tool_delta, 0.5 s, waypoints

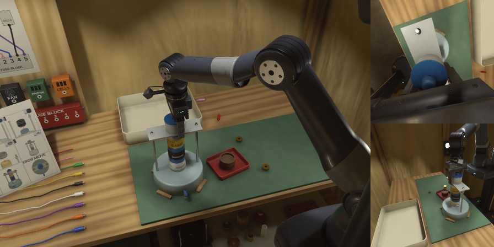R -56 712 836, 0 100 0, -25 0 97, 59. Base. Camera 1761, -3 64 77, 100 5 0

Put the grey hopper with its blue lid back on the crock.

R500499507500500500516 B500500500
